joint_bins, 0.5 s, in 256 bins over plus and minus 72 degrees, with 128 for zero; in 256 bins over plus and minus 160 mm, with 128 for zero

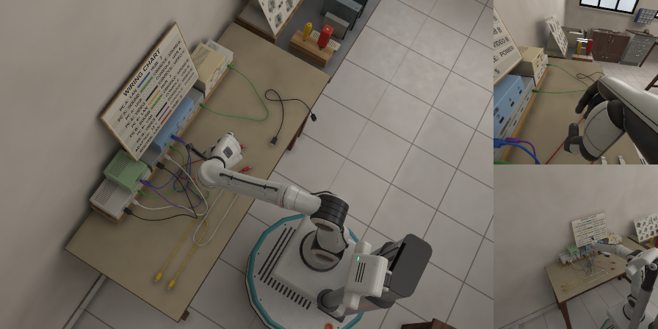R joints -10 6 104 -72 86 115, 621 -83 134, 43 -13 -90, -28 -96 1, 13, tips 24 42 154, 24 92 157, 9 62 105, -14 57 94, -30 55 84. Torso joints 375. Base. Camera 230 515 1973, 13 -31 -94, -85 -52 6

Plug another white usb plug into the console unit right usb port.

128 128 128 128 128 128 24 128 128 128 128 128 128 128 128 128 128 128 128 128 128 128 128 126 139 128
